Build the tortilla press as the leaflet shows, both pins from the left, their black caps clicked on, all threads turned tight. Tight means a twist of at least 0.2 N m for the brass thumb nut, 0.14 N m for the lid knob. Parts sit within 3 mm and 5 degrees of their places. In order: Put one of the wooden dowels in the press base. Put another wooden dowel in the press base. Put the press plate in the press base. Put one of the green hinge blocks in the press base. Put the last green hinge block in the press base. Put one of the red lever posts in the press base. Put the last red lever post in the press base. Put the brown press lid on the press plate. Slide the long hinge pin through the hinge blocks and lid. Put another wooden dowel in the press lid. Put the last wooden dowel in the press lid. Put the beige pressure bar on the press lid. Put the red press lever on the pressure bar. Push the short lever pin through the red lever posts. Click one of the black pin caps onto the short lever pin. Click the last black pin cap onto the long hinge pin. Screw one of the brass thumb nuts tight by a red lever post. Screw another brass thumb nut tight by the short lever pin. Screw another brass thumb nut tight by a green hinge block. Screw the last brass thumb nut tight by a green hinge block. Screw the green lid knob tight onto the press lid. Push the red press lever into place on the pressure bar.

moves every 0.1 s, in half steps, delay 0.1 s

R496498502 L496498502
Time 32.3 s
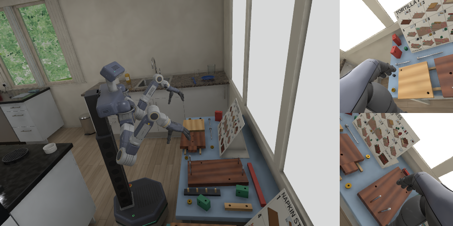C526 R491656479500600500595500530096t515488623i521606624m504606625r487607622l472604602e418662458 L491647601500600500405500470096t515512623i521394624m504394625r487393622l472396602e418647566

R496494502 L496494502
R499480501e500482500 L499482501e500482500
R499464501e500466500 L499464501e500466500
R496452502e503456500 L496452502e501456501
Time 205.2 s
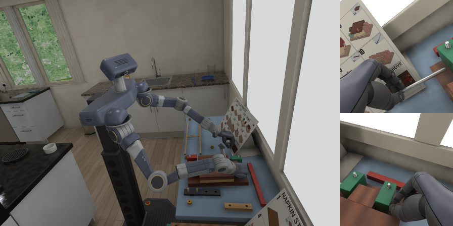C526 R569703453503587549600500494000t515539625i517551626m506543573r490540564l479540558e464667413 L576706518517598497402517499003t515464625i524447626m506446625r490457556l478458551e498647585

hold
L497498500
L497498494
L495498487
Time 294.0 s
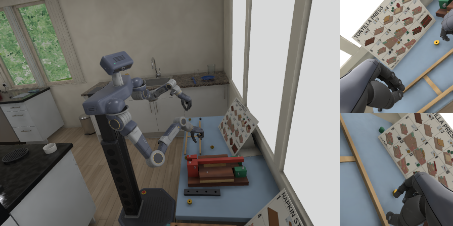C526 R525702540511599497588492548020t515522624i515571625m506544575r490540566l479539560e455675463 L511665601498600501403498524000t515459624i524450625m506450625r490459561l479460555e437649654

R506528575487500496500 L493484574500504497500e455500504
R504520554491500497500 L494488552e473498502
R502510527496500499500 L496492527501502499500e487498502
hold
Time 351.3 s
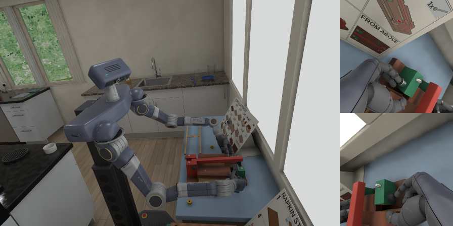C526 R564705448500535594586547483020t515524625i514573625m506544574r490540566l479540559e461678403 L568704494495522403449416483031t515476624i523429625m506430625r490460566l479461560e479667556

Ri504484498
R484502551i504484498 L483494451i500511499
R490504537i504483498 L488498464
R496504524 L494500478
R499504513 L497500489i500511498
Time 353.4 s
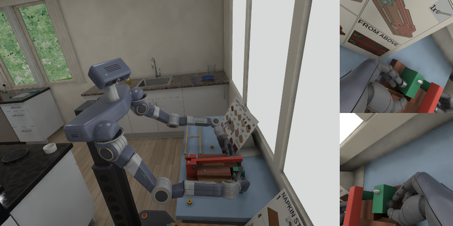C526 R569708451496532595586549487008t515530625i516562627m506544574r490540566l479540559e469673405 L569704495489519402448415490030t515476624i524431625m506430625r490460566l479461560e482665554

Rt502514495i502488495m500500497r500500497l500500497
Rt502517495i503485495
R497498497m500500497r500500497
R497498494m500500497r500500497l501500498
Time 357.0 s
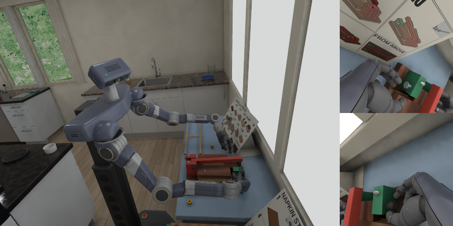C526 R569708450496532595586549487018t515524625i516569625m507543572r490541562l479539557e469672405 L570702503489519402448415490030t515476624i524431625m506430625r490460566l479461560e482663557

R495492479m500500502r500500502l500500502
R495488468r500500502
R493486463m500501501r500500502
R494488472r500500502
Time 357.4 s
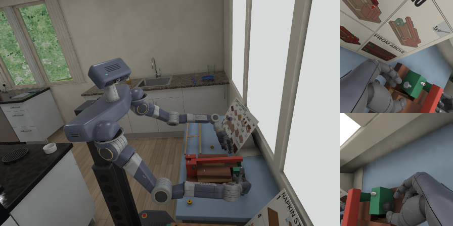C526 R569707446496532595586549487018t515524625i516569625m507543573r490541564l478539559e469672403 L570702503489519402448415490030t515476624i524431625m506430625r490460566l479461560e482663557

R495494485
Rr500499501
hold
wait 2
R493476496499498499500 L494480503504504496500t500502500i500497500m500498500
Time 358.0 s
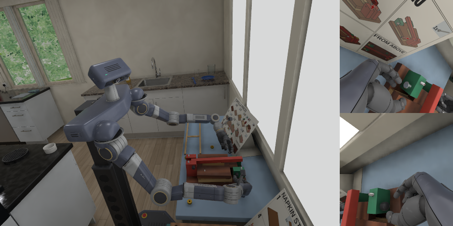C526 R568706443496532595586549487018t515524625i516569625m507544574r490540566l478539559e468672402 L570702503489519402448415490030t515476624i524431625m506430625r490460566l479461560e482663557

R487456488494498497500 L490464510510512490500t500504500i500496500m500496500
R467452465483494495500e478508468 L485474522519522480500i500496500
R445456448473488491500 L480494533529530472500
R435456435469486489500 L477502536533534468500
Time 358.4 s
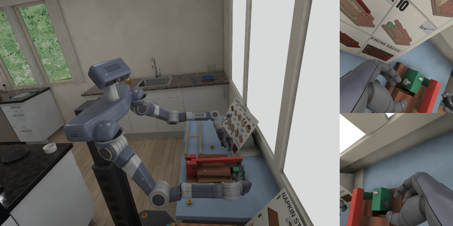C526 R565699439495538592588546486018t515524625i516569625m507544574r490540566l478539559e465674398 L568698506482527405440421488036t515479624i524428625m506427625r490460566l479461560e482661560

R432458432469486489500 L477504536535536467500
R432460432467486488500 L477504536533536465500e489488526
R432460432467484488500 L475504535532536467500
R433458434466484490500 L475506535533536468500
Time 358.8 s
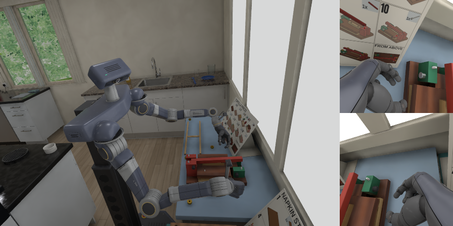C526 R549690423491562578593533485018t515524625i516569625m507544574r490540566l478539559e454677390 L562700516469559425417444491038t515479624i524427625m506427625r490460566l479461560e478659567

R432460435466484490500 L474506533533536468500
R430460434466486490500 L474506533535536467500
R430460434467486491500 L474506533533536465500
R430460434467484491500e474492467 L473506535532534467500
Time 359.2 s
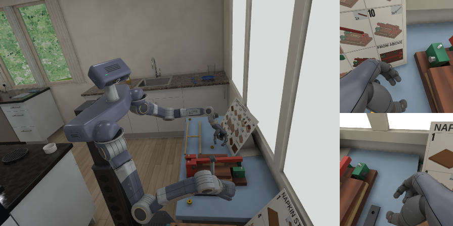C526 R536683410490579561596523486018t515524625i516569625m507544574r490540566l478539559e450678386 L558702523469580448406465502038t515479624i524427625m506426625r490460566l479461560e473659571

R432460432466484490500 L471508533533534468500e461504524
R432460432467484488500 L471510533533536468500e458504524
R432460435466484490500 L471510533532536467500
R432460435466486490500 L471510533530534468500
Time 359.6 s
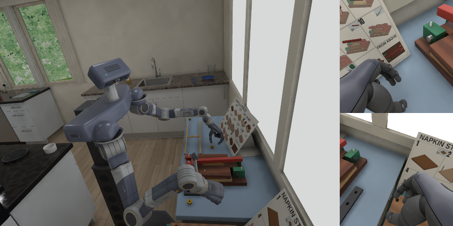C526 R522675395491592538599513492018t515524625i516569625m507544574r490540566l478539559e443677380 L553705532481596477403486522038t515479624i524427625m506426625r490460566l479461560e464661576

R432462435467486491500 L472514529529532472500
R432464438469486489500e464490474 L482526519521520481500
R438466444470488491500e452482463 L492534509508508491500
R452474454476490494500e451478462 L497524503503504497500
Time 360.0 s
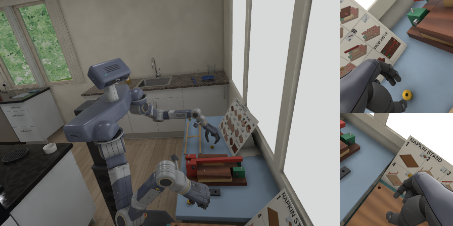C526 R507667380497599513600503500018t515524625i516569625m507544574r490540566l478539559e436676375 L549709539499600499409499541038t515479624i524427625m506426625r490460566l479461560e454664578

R465482467484492496500e458480468
R480490484491496497500e477488484
hold
hold
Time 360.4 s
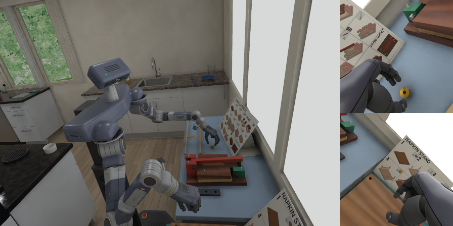C526 R499663372500600500600500506018t515524625i516569625m507544574r490540566l478539559e427672369 L549712539500600501410500543038t515479624i524427625m506426625r490460566l479461560e453665577

hold
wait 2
R499500501
hold
hold
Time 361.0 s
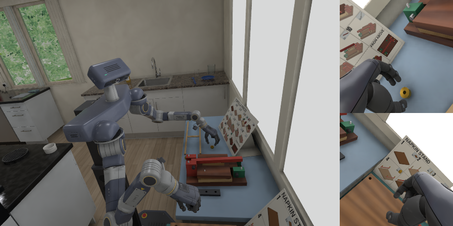C526 R500663372500600500600500505018t515524625i516569625m507544574r490540566l478539559e427672369 L549712539500600501410500543038t515479624i524427625m506426625r490460566l479461560e453665577

hold
L497514500
L497530500499500501500t500495500i500504500m500504500
L499534499t500494500m500505500
L499530499t500494500i500504500m500505500
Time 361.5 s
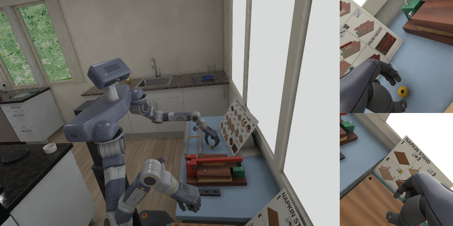C526 R500663372500600500600500505018t515524625i516569625m507544574r490540566l478539559e427672369 L549715539500600500410500543036t515479624i524427625m506427625r490460566l479461560e452666576

L497518500t500495500i500504500m500505500
Lt500496500i500504500m500505500
Lt500496500i500504500m500505500
Lt500496500i500505500m500505500
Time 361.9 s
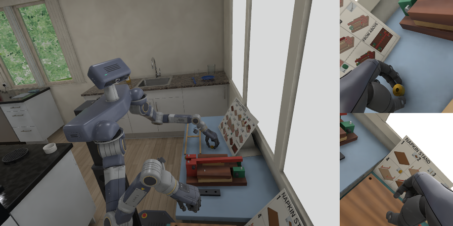C526 R500663372500600500600500505018t515524625i516569625m507544574r490540566l478539559e427672369 L549720539499600500410500543022t515471624i524434625m506435625r490460566l479461560e452668575

Lt500501500i500505500m500501500
Lt500498499i500501500m500501499
Lt500493498i500501499m500503498r500500499l500500499
Lt501487497i499502499m500505498r500500497l500500497
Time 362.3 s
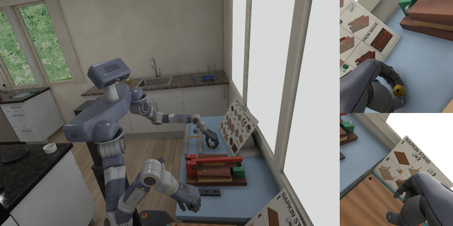C526 R500663372500600500600500505018t515524625i516569625m507544574r490540566l478539559e427672369 L549720539500600500410500543021t515472625i524436626m506436625r490460566l479461560e452668575

Lt501490498m500504499l501500497
L499496499t501492498r500500497
L499480499i499504499m499505498r500500497l501499497
L499464501e505486513
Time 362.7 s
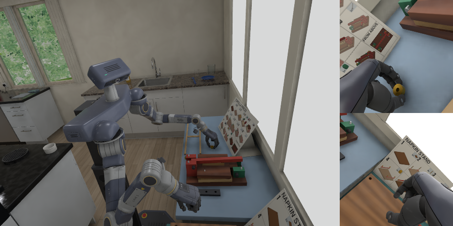C526 R500663372500600500600500505018t515524625i516569625m507544574r490540566l478539559e427672369 L548719539499600500410499543019t516469624i524435625m507436625r490460563l479461557e452667575

L499458501t500492498i500505499r500500497l500500498e505482515
L497462500r500500497l500500498e506486511
L497478500l500500498e504492507
L497492500t500491498r500499498l500499498
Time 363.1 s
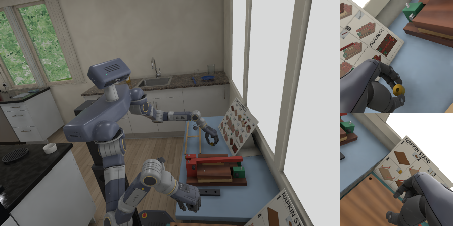C526 R500663372500600500600500505018t515524625i516569625m507544574r490540566l478539559e427672369 L549711539500600500410500543018t515469624i524435626m506437625r490460559l479460554e453665578

Lr500499498
Ll500499499
Li499505498r499499499l500499499
Lt501490497
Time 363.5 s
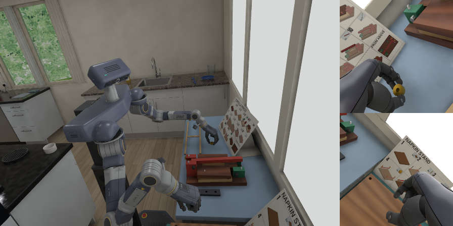C526 R500663372500600500600500505018t515524625i516569625m507544574r490540566l478539559e427672369 L548711539500600500410500543018t515469624i524435626m506437625r490459557l479459552e453665578

L500500500r500499499l500499499
Lr500498499
Lm500505498
hold
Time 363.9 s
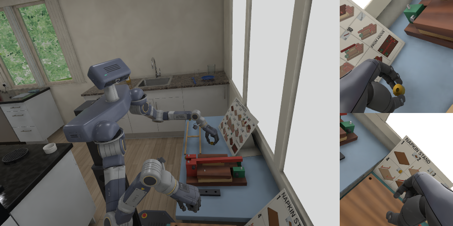C526 R500663372500600500600500505018t515524625i516569625m507544574r490540566l478539559e427672369 L549711539500600500410500543018t515469624i524435625m506437625r490457556l478458551e453665578

hold
L488486486
L477472469
L465460450
L456450439500502500500
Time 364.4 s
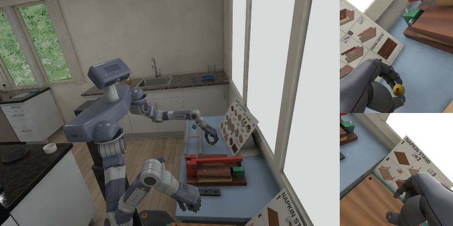C526 R500663373500600500600500505018t515524625i516569625m507544574r490540566l478539559e427672369 L547708536500600500410500543018t515469624i524435625m506437625r490457556l478458551e452665578

L453444433
L452444432500502500500e510494501
L453444430e518492501
L453446430500502500500e525492497
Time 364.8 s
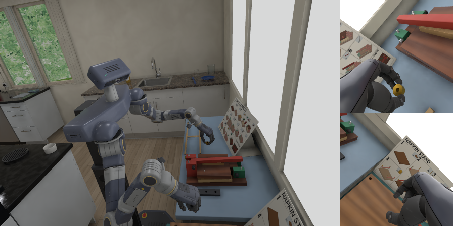C526 R500663372500600500600500505018t515524625i516569625m507544574r490540566l478539559e427672369 L537697522500600500410500544018t515469624i524435625m506437625r490457556l478458551e452665578

L450450428e532494492
L449454426499502501500e538496489
L447462425499504501500e545498482
L446470421500504500500e549500475
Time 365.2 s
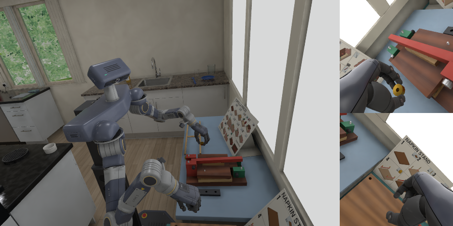C526 R500663372500600500600500505018t515524625i516569625m507544574r490540566l478539559e427672369 L525685504500600500411500545018t515469624i524435625m506437625r490457556l478458551e461664575

L444480419e553502468
L444486419500502500500
L443488418
L444488419500504500500
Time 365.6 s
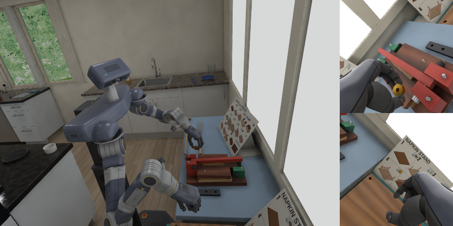C526 R500663372500600500600500505018t515524625i516569625m507544574r490540566l478539559e427672369 L514681489500600500412500547018t515469624i524435625m506437625r490457556l478458551e470664569

L449492426
L455498437499502501500e544500445
L472514462e518504470
L490528488e493510496
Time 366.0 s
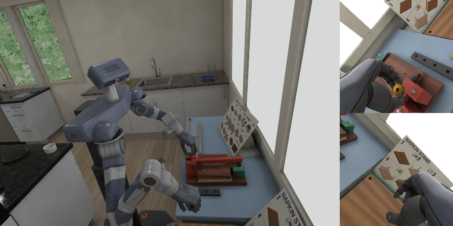C526 R500663372500600500600500505018t515524625i516569625m507544574r490540566l478539559e427672369 L503680472500600500412500548018t515469624i524435625m506437625r490457556l478458551e481665555

L494520500
L497506503t500490497i499506499
hold
hold
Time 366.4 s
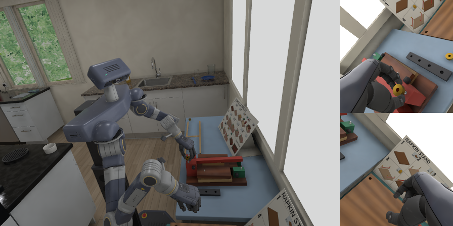C526 R500663372500600500600500505018t515524625i516569625m507544574r490540566l478539559e427672369 L502684471500600500412500548018t515469624i524436625m506437625r490457556l478458551e480666555

hold
hold
hold
L499498504
hold
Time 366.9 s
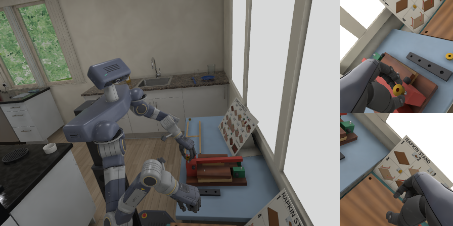C526 R500663372500600500600500505018t515524625i516569625m507544574r490540566l478539559e427672369 L502684471500600500412500548018t515469624i524436625m506437625r490457556l478458551e480666555

hold
hold
L497506500
L497512500497500500500
L499512501
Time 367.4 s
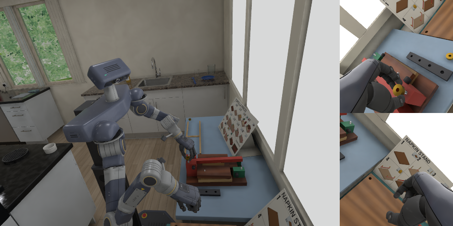C526 R500663372500600500600500505018t515524625i516569625m507544574r490540566l478539559e427672369 L502684471500600500413500548018t515469624i524436625m506437625r490457556l478458551e480666555

L499510501
L499512501
L499512501500508500500
L499508501500546500500
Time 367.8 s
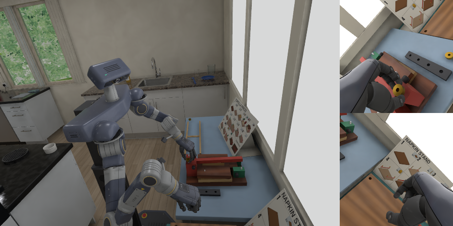C526 R500663372500600500600500505018t515524625i516569625m507544574r490540566l478539559e427672369 L502687471500600498413500548018t515469624i524436625m506437625r490457556l478458551e477668556

L499504501500588500500e495448569
L497502503500604500500
L499502504500604500500
L500502503500602500500
